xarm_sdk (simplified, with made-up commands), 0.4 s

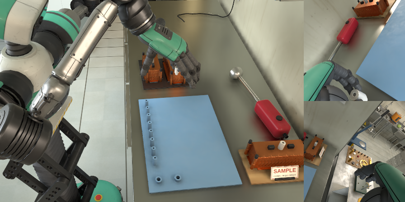R 479 -131 578, 0 0 -100, 100 0 0, 96, tips 15 -12 123, 21 106 124, 4 106 125, -13 107 122, -28 104 102. L 459 469 164, 0 0 -100, -98 21 0, 12, tips 15 -34 124, 24 -60 125, 6 -60 125, -10 -43 56, -22 -42 51. Base. Camera 533 -667 990, -12 72 -68, 98 18 1
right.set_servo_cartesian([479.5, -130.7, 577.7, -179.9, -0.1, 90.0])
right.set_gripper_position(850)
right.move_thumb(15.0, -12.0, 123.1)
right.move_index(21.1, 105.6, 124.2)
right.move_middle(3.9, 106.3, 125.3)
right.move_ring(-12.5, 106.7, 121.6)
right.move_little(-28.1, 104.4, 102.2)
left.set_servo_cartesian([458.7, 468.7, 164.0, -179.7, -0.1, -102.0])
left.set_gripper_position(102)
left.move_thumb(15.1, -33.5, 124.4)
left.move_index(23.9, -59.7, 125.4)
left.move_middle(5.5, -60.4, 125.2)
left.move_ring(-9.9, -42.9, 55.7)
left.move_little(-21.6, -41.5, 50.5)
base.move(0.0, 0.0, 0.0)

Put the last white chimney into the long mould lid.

right.set_servo_cartesian([479.7, -130.9, 577.7, -179.9, 0.0, 90.0])
left.set_servo_cartesian([441.1, 589.8, 164.4, -179.9, 0.4, -102.0])
left.set_gripper_position(0)
left.move_thumb(17.0, -50.3, 118.4)
left.move_index(22.6, -50.8, 122.4)
left.move_middle(5.5, -51.4, 121.2)
left.move_ring(-10.0, -43.2, 55.6)
left.move_little(-21.2, -41.5, 50.5)
base.move(0.0, -0.1, 0.0)
